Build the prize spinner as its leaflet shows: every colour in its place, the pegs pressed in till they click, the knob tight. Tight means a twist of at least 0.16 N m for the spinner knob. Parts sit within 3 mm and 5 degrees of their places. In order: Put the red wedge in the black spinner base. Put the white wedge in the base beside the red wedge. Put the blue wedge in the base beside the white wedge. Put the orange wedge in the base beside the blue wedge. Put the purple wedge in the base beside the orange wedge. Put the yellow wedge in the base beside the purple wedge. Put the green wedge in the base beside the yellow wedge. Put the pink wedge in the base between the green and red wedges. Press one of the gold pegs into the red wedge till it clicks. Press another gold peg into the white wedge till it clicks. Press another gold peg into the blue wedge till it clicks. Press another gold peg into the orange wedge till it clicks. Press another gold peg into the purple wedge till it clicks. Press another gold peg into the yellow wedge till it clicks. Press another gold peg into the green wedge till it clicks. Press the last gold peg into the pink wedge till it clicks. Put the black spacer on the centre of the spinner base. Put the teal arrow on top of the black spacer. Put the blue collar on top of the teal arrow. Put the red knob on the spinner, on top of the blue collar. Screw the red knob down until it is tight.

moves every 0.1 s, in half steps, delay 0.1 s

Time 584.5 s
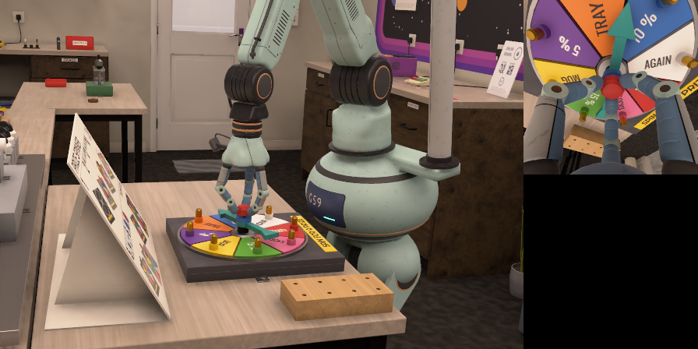C515 R497595567500600499598501521025t500481646i520510646m483511646e528461607

R500502500500622500500
R500500500500620500500
R502500499500620500500
R502502499500622500500
R501502497500624500500
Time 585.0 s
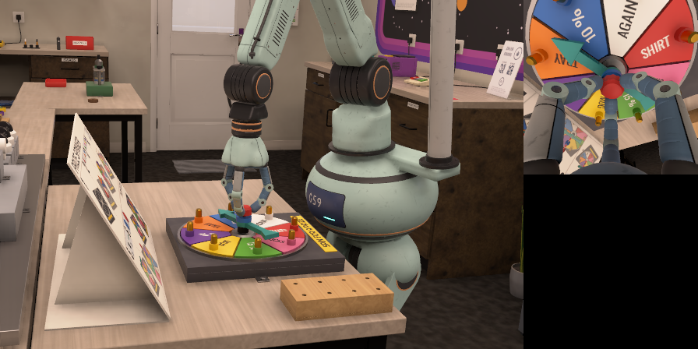C515 R497595568500600500563500422025t500480646i519510646m483510645e528461607

R501500497500622500500
R501500497500620500500
R500502496500622500500
R500500496500622500500
R500500496498622501500
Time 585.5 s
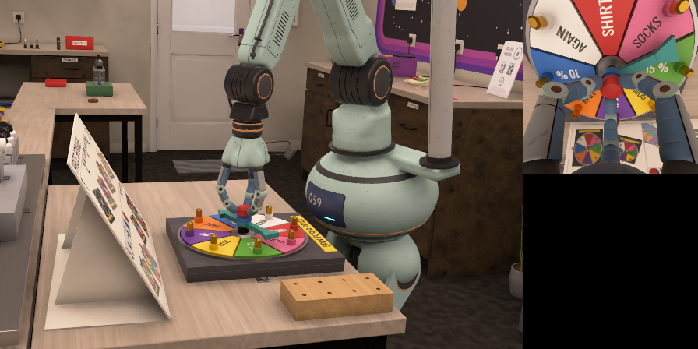C515 R497595568500600501457500410025t500480646i519509645m483509645e528462607

R498500497498622501500
R498500497498620501500
R497500495498622501500
R497500495500622500500
R498500497500622500500
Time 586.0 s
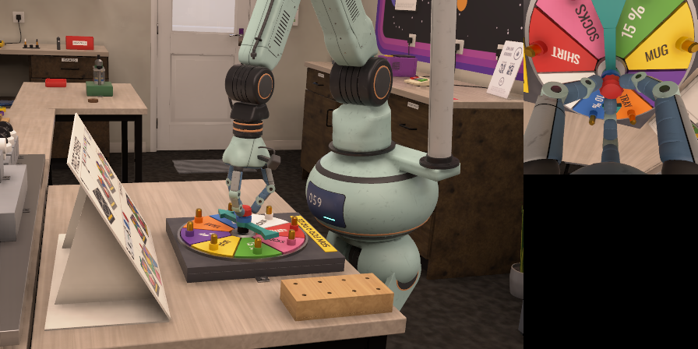C515 R498595568500600500400500500025t500480646i519510645m482509646e528461607

R496500498498622501500
R496500498498620501500
R496500498500612500500
R496500498501600502500t500509496i488495495m511496495
R497500499501566502500t500503499i496498499m504498499
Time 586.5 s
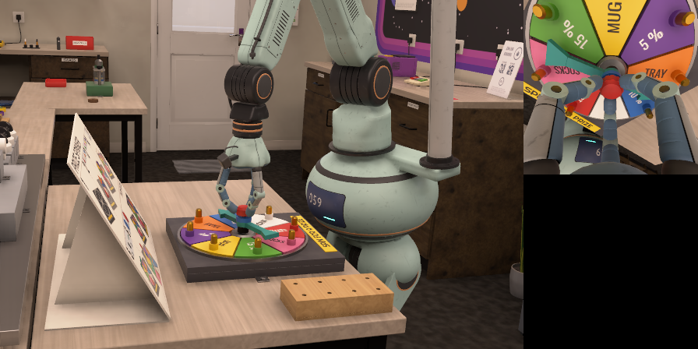C515 R498595567500600500454500589025t500480646i518510645m482509646e527462607

R497500499500530500500t500499500i501500500m499500500
Rt500496500i503501500m498501500
Rt500495500i504502500m496502500
Rt500494500i505503500m496503500
Ri503502500m496504500
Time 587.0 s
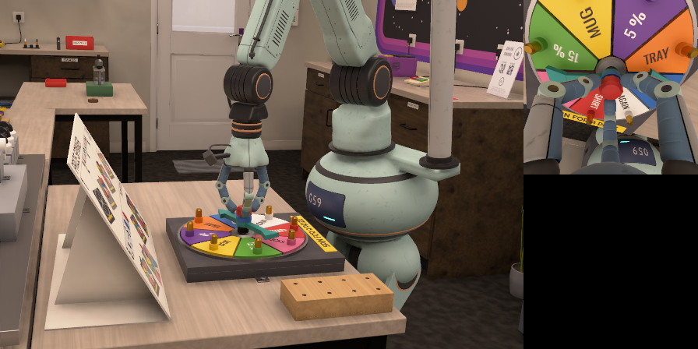C515 R497595567500600500483500599032t500476646i521511646m479511646e527462607

R500500500500496500500m498502500
R500500500500468500500
R500500500498436501500
R500500500498412501500
R500500500500398500500i500501500
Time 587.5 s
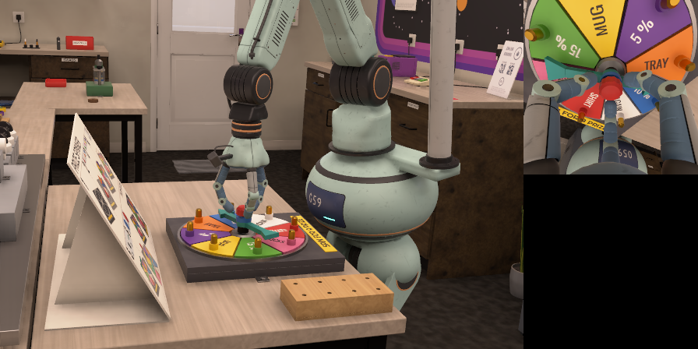C515 R497595567500600500460500592040t500472646i524513646m475514646e527462607

R500500500500392500500
R500500500500390500500
R500500500500388500500
R500500500500388500500
R500502500500388500500
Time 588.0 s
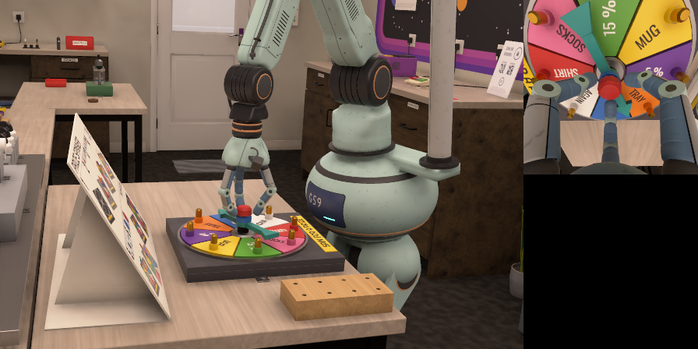C515 R497595567500600500401500516040t500472646i524514646m475514646e527462607

R500502500500390500500
R500500500500390500500
R500500500500390500500
R500500500500390500500
R500500500500388500500
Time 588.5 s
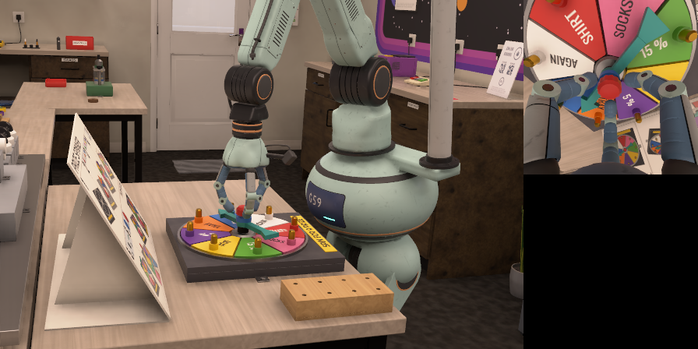C515 R497596567500600500436500423040t500472646i524514646m475514646e527462606

R500500500500390500500
R500500500500390500500
R500500500500390500500
R500502500500390500500
R500502500500388500500
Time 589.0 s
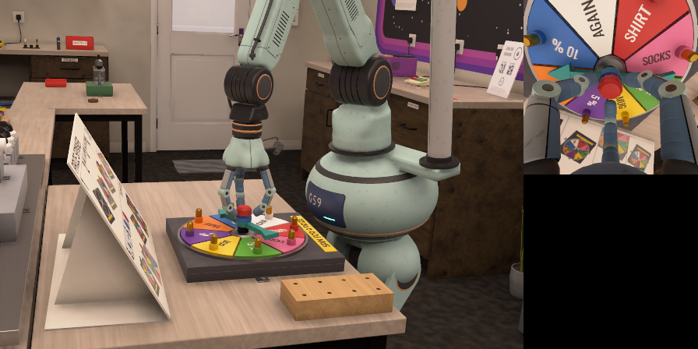C515 R497596567500600500524500403040t500472646i524514646m475514646e527462606

R500500500500388500500
R500500500500390500500
R500500500500388500500
R500500500500390500500
R500500500500390500500t500505500i496498500m505498500
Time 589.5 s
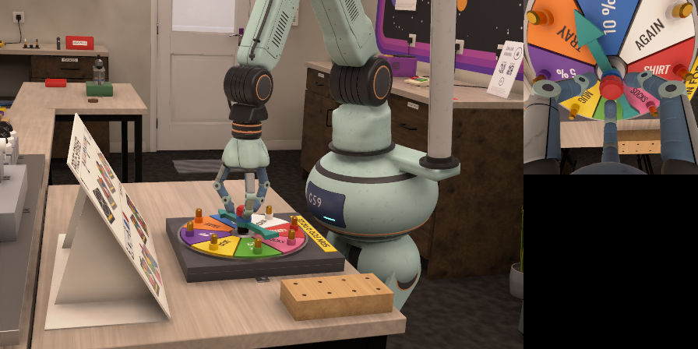C515 R497596567500600500598500482040t500472646i524514646m475514646e527462606

R500500500500396500500t500501500i500499500m501500500
R500500500500410500500t500505498i494496498m507497498
R500500500500446500500t500504500i497498500m504498500
R500500500500480500500t500503501i498499501m503498501
Rt500502501i503502501m498501501
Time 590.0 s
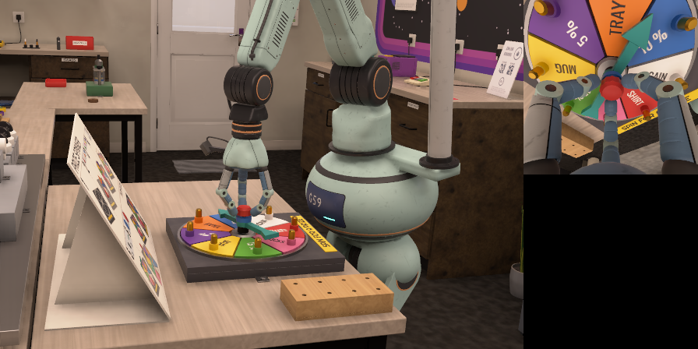C515 R497596567500600500580500560030t500477645i520512645m481511645e527462606

Rt500504500
R500502500500506500500t500504499i494497498m506497498
R500502500500534500500t500508497i487492495m513492495
R500500500500568500500t500511494i482490492m517490491
R500500500500596500500t500509495i486493494m513492493
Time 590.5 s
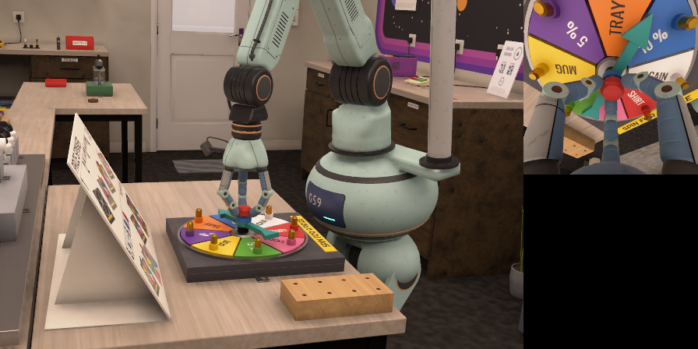C515 R497596567500600500585500553026t500481646i520511646m482511646e527462606

R500500500500612500500t500507497i489496496m510494496
R500500500500618500500t500508497i487495495m511493495
R500500500501622502500t500510496i486494494m512492494
R500500500501620502500t500511495i484494493m514491493
R501500497500620500500
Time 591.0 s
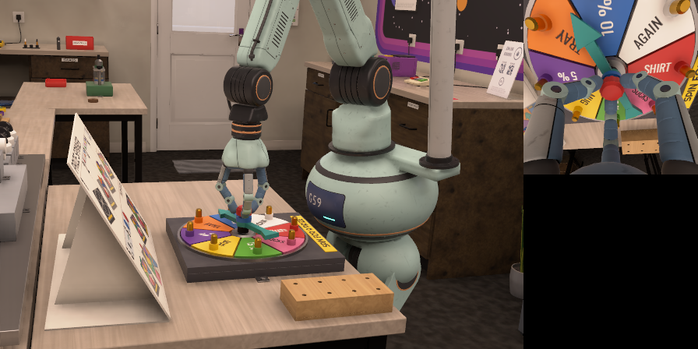C515 R497596567500600500590500455026t500480646i520510646m482510646e527462606

R501500497500620500500
R499500498500620500500m514491493
R499500498500620500500
R499500498500620500500
R498500497498620501500
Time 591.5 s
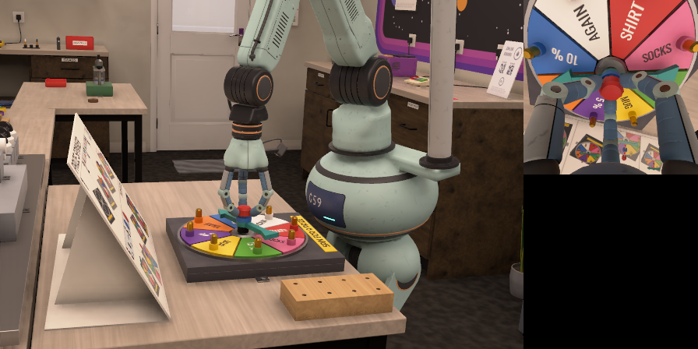C515 R498596568500600500499500400025t500480646i520509646m482509646e527462606

R498500497498622501500
R498500497500620500500
R498500497500620500500
R498500497500620500500
R499500498500622500500
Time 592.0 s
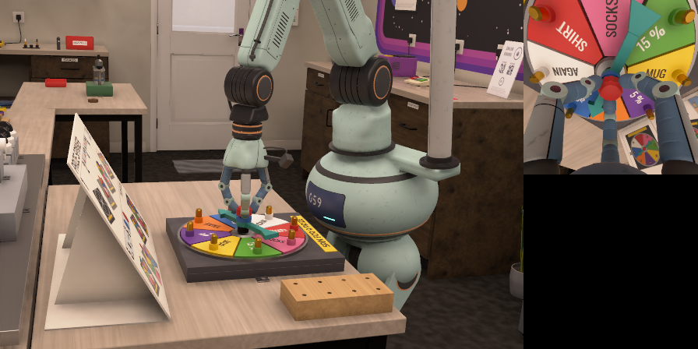C515 R498596568500600500410500457025t500480646i519509645m482509646e527462606

R497500499500618500500
R497500499500618500500
R499500498501620502500
R499500498501620502500
R497500499498614501500
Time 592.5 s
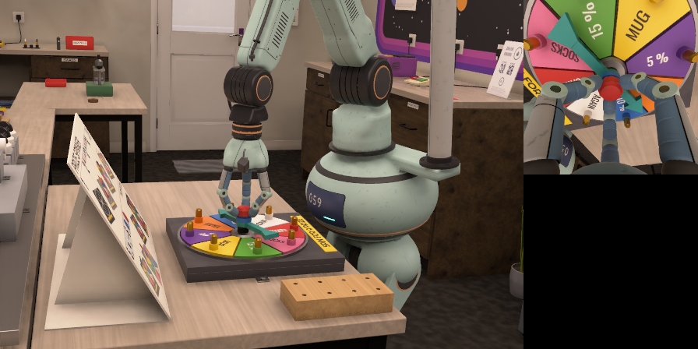C515 R498596567500600500422500563025t500480646i518510645m481509646e527462606

R497500499498600501500t500509496i490495495m512493494
R497500499500564500500t500503499i497498499m504498498
R499500498500528500500t500499500i501500500m499500500
Rt500497500i503501500m498501500
Rt500495500i504502500m496502500
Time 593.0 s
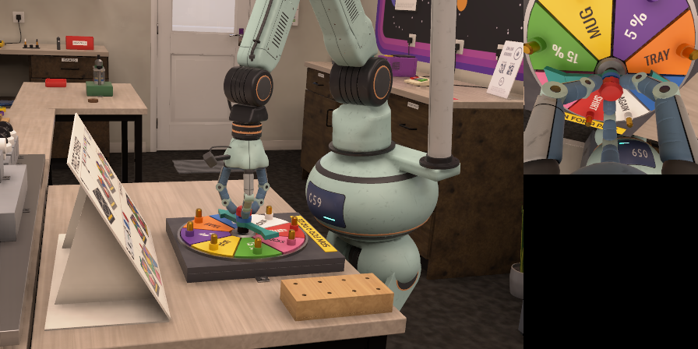C515 R498596567500600500482500598027t500480646i519510646m480509646e527462606

hold
Ri501501500
R500500500500494500500t500498500i501501500m499502500
R500500500500468500500t500498500
R500500500500436500500i502501501
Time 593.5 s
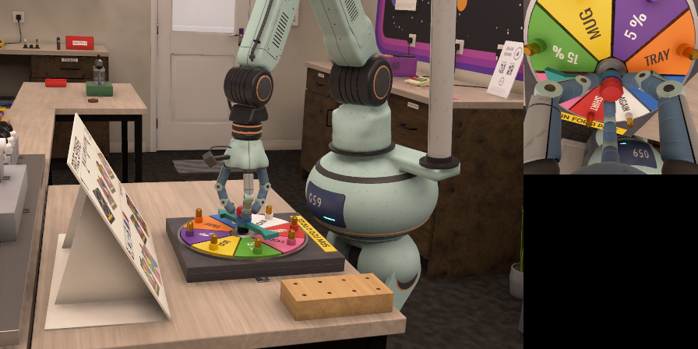C515 R497596567500600500482500598036t500474646i522512646m476512647e527462606

R500500500500412500500i501501501m500501500
R500500500500396500500
R500500500500392500500
R500500500500390500500
R500500500500388500500
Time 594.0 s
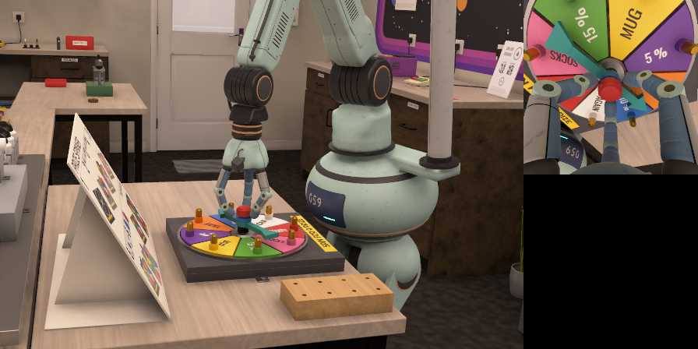C515 R497596567500600500416500555039t500473646i524514647m476514647e527462606

R500500500500390500500
R500500500500390500500
R500500500500390500500
R500500500500388500500
R500500500500388500500
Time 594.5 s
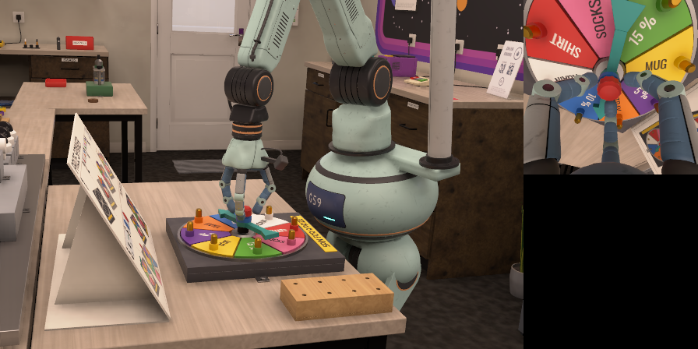C515 R497596567500600500410500456039t500473646i524514647m476514647e527462606

R500500500500388500500
R500500500500388500500
R500500500500390500500
R498500501500390500500
R498500501500390500500
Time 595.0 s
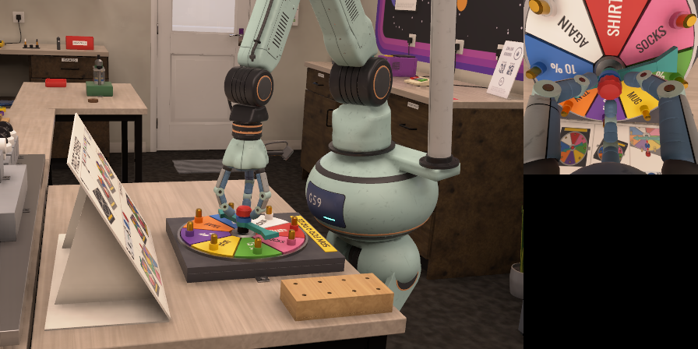C515 R497596567500600500493500400039t500473646i524514647m476514647e527462606

R500500500500388500500
R500500500500388500500
R500500500500388500500
R500500500500388500500
R500500500501390502500
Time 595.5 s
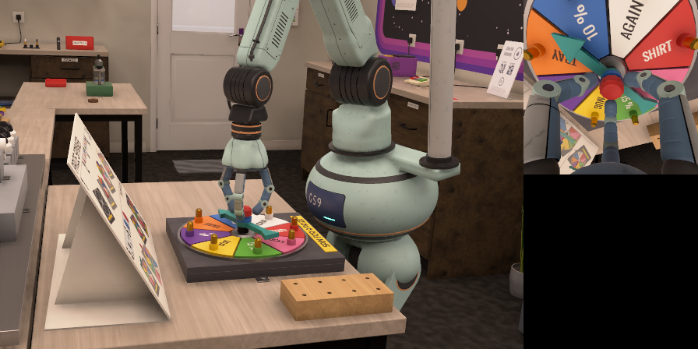C515 R497596567500600500583500444039t500473646i524514647m476514647e527462606

R500500500501390502500
R502500499500392500500t500505501i495497500m504498500
R500500500499396498500t500509501
R500500500500408500500t500505500i495497500m504498500
R500500500500444500500t500505500i495497500m504497500
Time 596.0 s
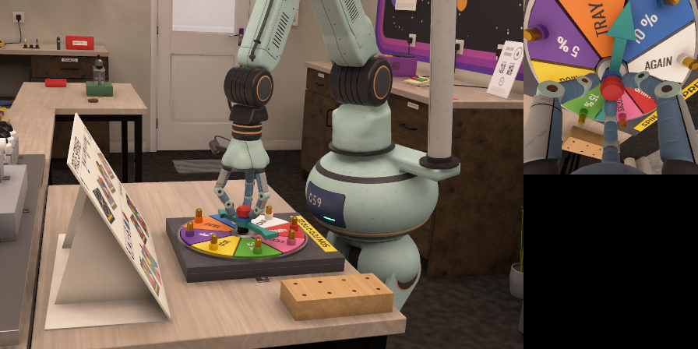C515 R497596567500600500595500531034t500475647i522512647m478513647e527462606

R500500500500480500500i499500500m504497500
Rt500505498i493496497m506497498
Rt500509495i488492493m512495494
R500500500500506500500t500509495i487491493m513495493
R500500500500534500500i488491494m512495494
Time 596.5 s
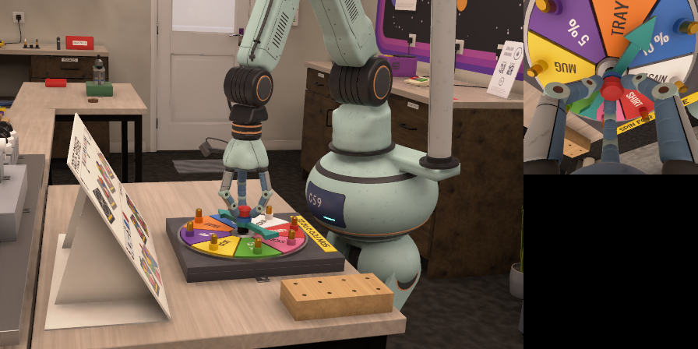C515 R497596567500600500579500562026t500481647i518512647m480510647e527462606

R500500500500568500500
R500498500500596500500i488493494m510495495
R500498500500612500500
R500500500500618500500t500510496i485493493m511493495
R500500500500622500500t500511495i483492492m513492494
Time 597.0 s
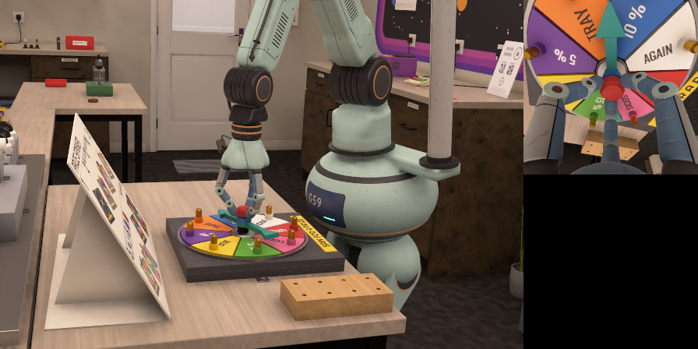C515 R497596567500600500600500500025t500481646i519510647m482511646e527462606

R500498500500622500500t500513495i482491491m514492493
R502498499500620500500
R502500499500620500500t500513494
R501500497500620500500i482492491
R501498497500620500500
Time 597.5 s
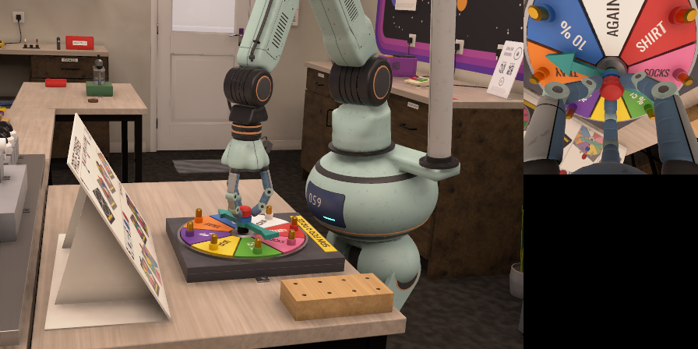C515 R497596568500600500542500409025t500481647i519510647m482510646e527462606

R501498497500620500500
R500500496500620500500
R500500496500618500500
R498498497498620501500
R498498497499620503500
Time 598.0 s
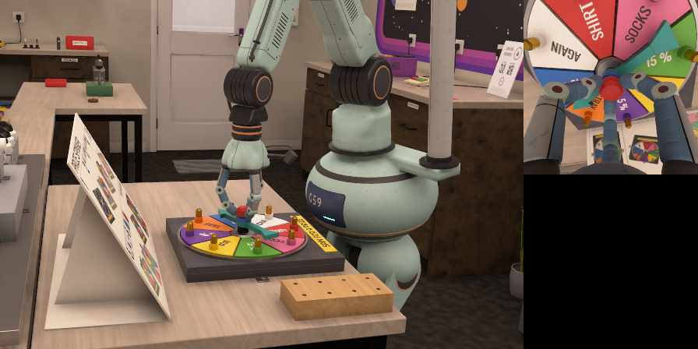C515 R498597568500600500437500422025t500480647i519510646m482509646e527462606

R498500497501622502500
R498500497500620500500
R498498497498620501500
R496498498498620501500
R496500498500622500500
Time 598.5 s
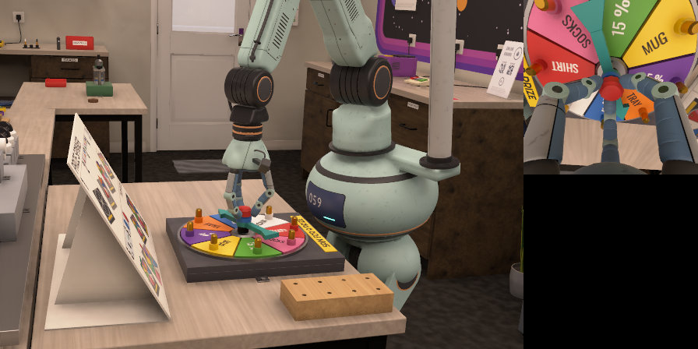C515 R498597568500600500403500522025t500481646i518510646m482509646e527462606

R496500498500618500500
R496498498501612502500
R496498498501600502500t500510496i487494494m511495495
R497500499500564500500t500503498i496498498m504498498
R497498499498528501500t500499500i501500500m499500500
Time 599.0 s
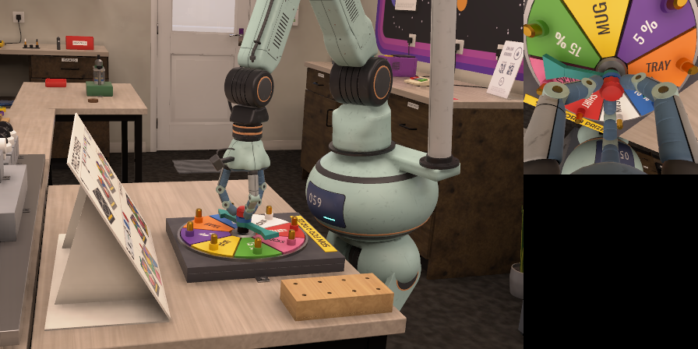C515 R498597567500600500471500596025t500481646i518511646m481510646e527462606

Rt500496500i503501500m498501500
Rt500495500i504502500m497502500
R498500501t500493500i505503500m496504500
Ri504502500m496504500
Ri502501500m499502500
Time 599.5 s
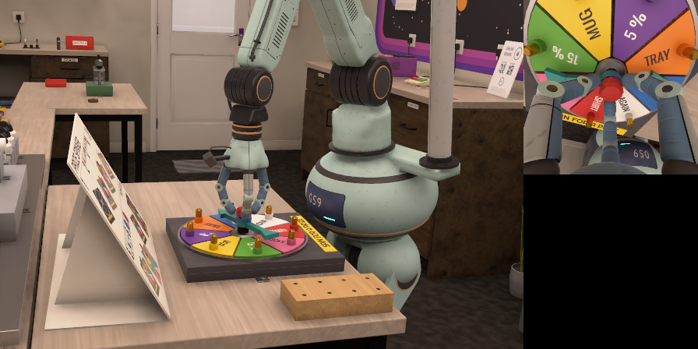C515 R497596567500600500483500599036t500475646i522513647m477512647e527462606

hold
R500500500500484500500
R500500500500452500500
R500500500500422500500
R500500500500404500500
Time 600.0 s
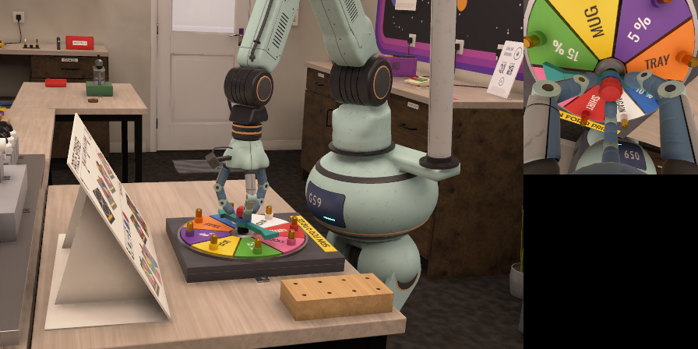C515 R497596567500600500468500595040t500472646i524514647m476514647e527462606

R500500500500394500500
R500500500500390500500
R500500500500388500500
R500500500500388500500
R500500500500388500500
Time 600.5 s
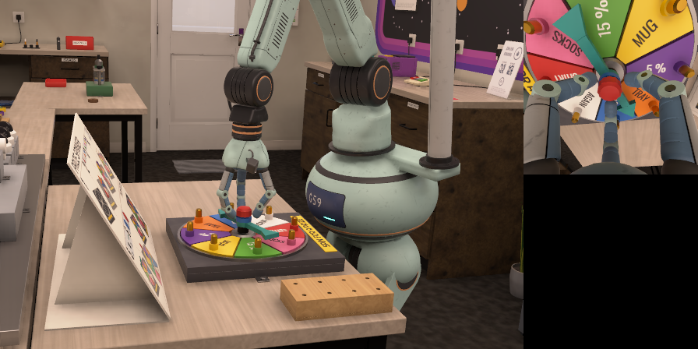C515 R497596567500600500403500526040t500472646i524514647m476514647e527462606

R500500500500390500500
R500500500500390500500
R500500500500388500500
R500500500500390500500
R500500500500388500500
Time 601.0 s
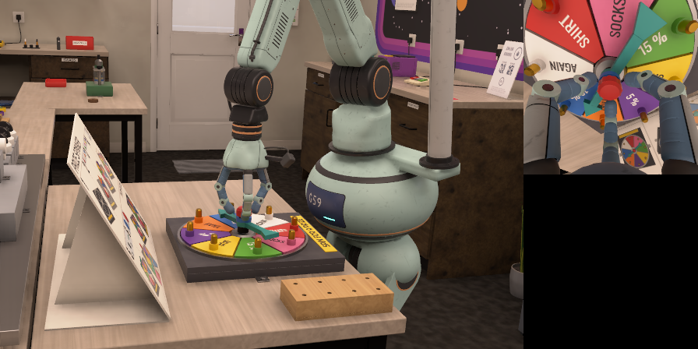C515 R497596567500600500428500430040t500472646i524514647m476514647e527462606

R499500498500390500500
R499500498500390500500
R500500500500388500500
R501500502500388500500
R500500500500390500500
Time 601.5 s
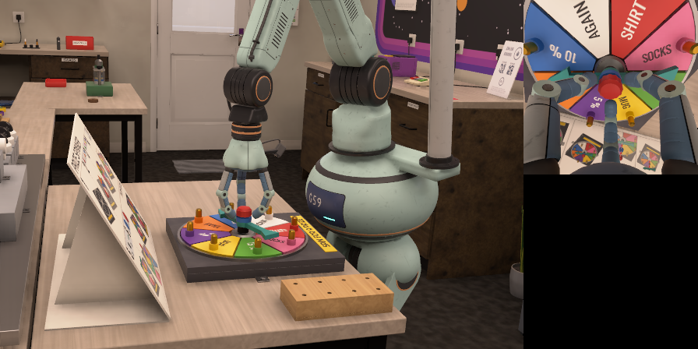C515 R497596567500600500524500403040t500472646i524514647m476514647e527462606

R500500500501390502500
R500500500500390500500
R500500500500388500500
R500500500500388500500
R500500500500390500500
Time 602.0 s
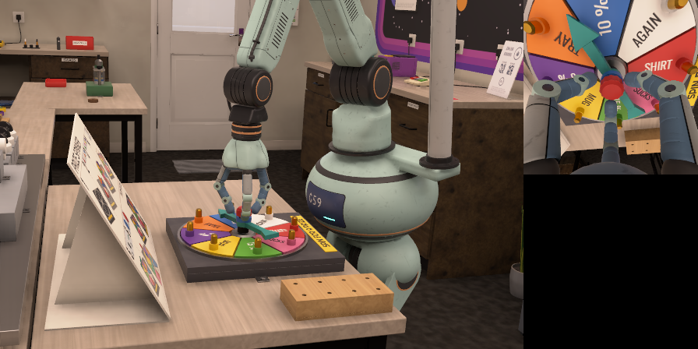C515 R497596567500600500596500472040t500472646i524514647m476514647e527462606

R500500500500394500500t500510500i491495500m509495500
R500500500500400500500t500503499i495497498m505497498
R500500500500426500500t500503500i497498500m503498500
R500500500500464500500t500501500i499499500m501499500
Rt500506498i493495497m507496497
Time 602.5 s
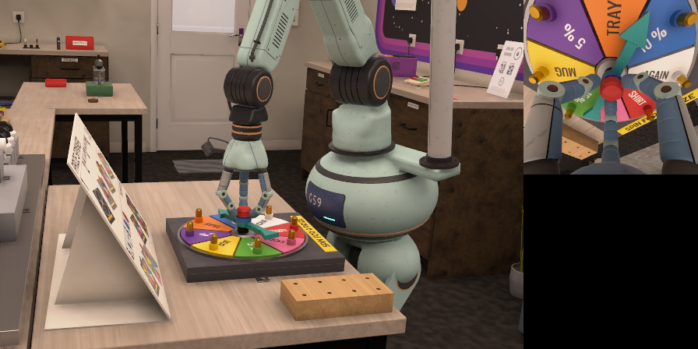C515 R497596567500600500581500558030t500477646i520512646m480511646e527462606

Rt500511496i486492494m514493494
Rt500512495i484490492m516491492
R500500500500518500500
R500500500500552500500i485492492
R500500500500584500500
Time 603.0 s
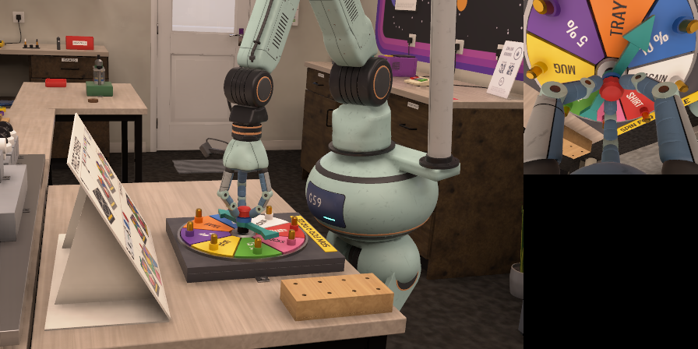C515 R497597567500600500582500557025t500480645i518510646m482510646e527462606

R499500498500606500500t500506497i489496495m510494495
R499500498500616500500t500507497i488496495m510493495
R500500500500618500500t500509496i485495493m512492494
R500500500500620500500t500510496i483494492m513491493
R501500497500620500500t500511496m514490493
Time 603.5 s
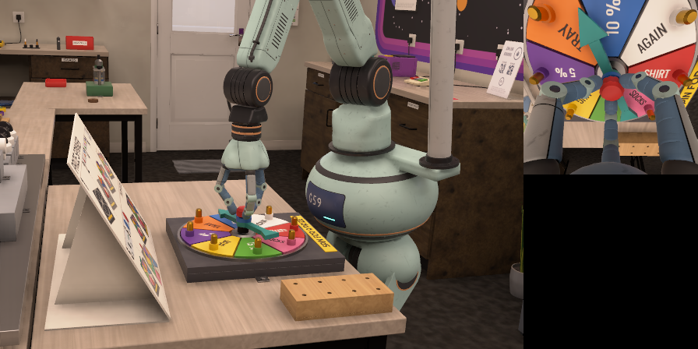C515 R497597568500600500594500466025t500480645i519510646m482511646e527462606

R501500497501620502500
R499500498501620502500t500511495
R498500497500620500500
R498500497498620501500
R498500497498622501500
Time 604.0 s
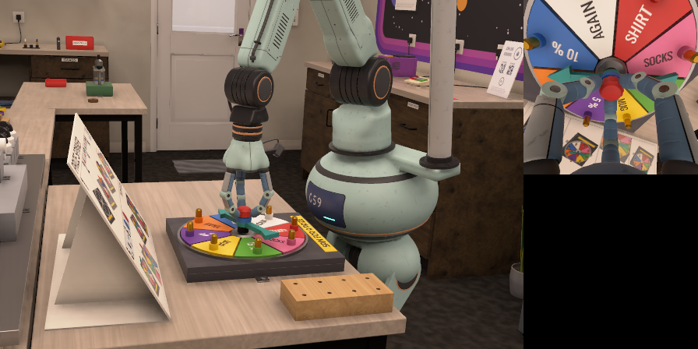C515 R498597568500600500522501402025t500480646i519509646m482510646e527462606

R498500497500620500500i483496493m513492493
R498500497500620500500
R498500497498620501500
R499500498498618501500
R497500499500620500500
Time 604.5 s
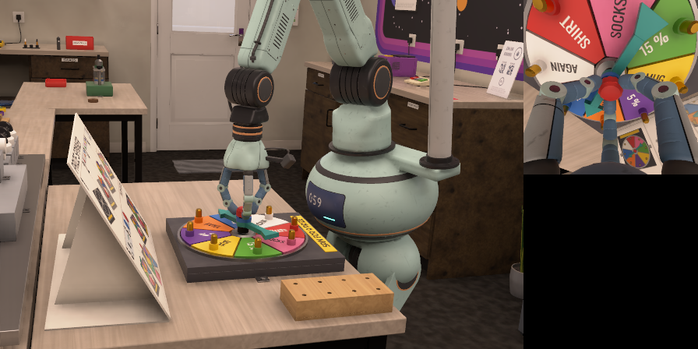C515 R498597567500600500415500448025t500479646i518509646m482509646e527462606

R496500498500622500500
R497500499500620500500
R497500499498618501500
R497500499500620500500
R497500499500616500500m516492492
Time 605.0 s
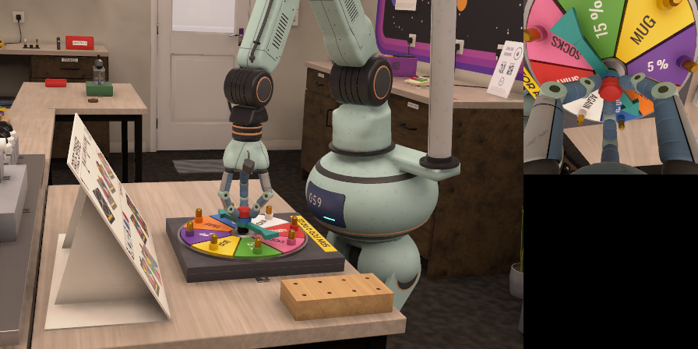C515 R498597567500600500416500554025t500479646i517510646m481509646e527462606

R497500499501610502500
R500500500501584502500t500506498i493497497m508496497
R500500500500544500500t500499500i500499500m501500500
R500500500500516500500t500497500i502501500m498501500
Rt500496500i503502500m496501500
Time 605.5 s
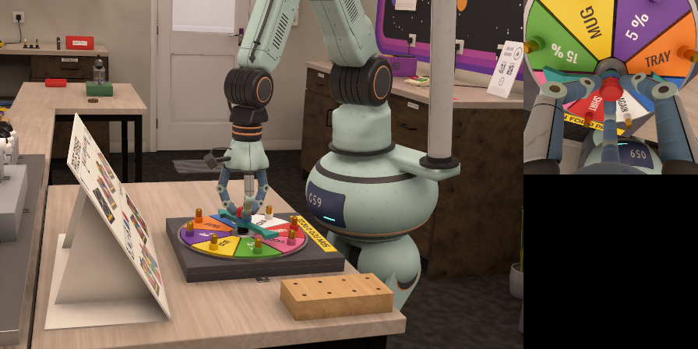C515 R498597567500600500482500598027t500479646i518510646m481510646e527462606

Rt500496500i503502500m497501500
R500500500t500498500
Rt500498500i503502500m498502500
R500500500500482500500
R500500500500452500500t500498500m499502500
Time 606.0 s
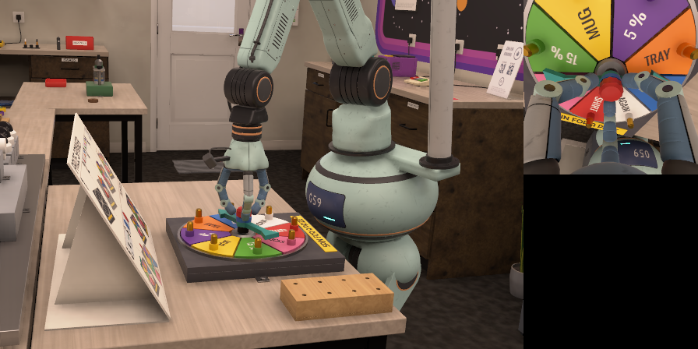C515 R497597567500600500484500599035t500474646i522512646m477512646e527462606

R500500500500422500500
R500500500500402500500t500499501
R500500500500392500500
R500500500499390498500
R500500500499390498500
